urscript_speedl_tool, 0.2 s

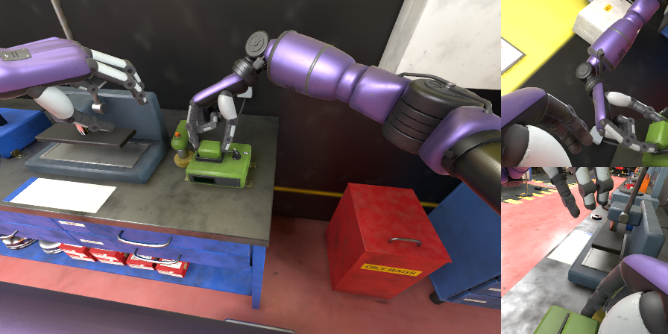R -136 436 572, -7 89 -44, -99 -1 13, 43, tips 26 36 218, 26 131 219, 11 79 110, -18 75 98, -39 74 89. L -350 273 513, 22 82 53, -72 50 -48, 90, tips 26 -24 218, 41 -140 219, 11 -141 220, -17 -70 116, -37 -68 104. Camera 554, 0 69 73, 100 0 0

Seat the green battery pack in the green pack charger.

speedl(in_tool([0.002, 0.000, -0.003, 0.00, 0.00, 0.00]), a=5) # right
rq_move(186) # right
set_thumb([-0.002, -0.040, 0.004]) # right
set_index([-0.003, 0.039, 0.004]) # right
set_middle([0.000, 0.000, 0.000]) # right
set_ring([0.000, 0.000, 0.000]) # right
set_little([0.000, 0.000, 0.000]) # right
speedl(in_tool([0.000, 0.000, 0.000, 0.00, 0.00, 0.00]), a=5) # left
rq_move(118) # left
set_thumb([0.000, 0.000, 0.000]) # left
set_index([0.000, 0.000, 0.000]) # left
set_middle([0.000, 0.000, 0.000]) # left
set_ring([0.000, 0.000, 0.000]) # left
set_little([0.000, 0.000, 0.000]) # left
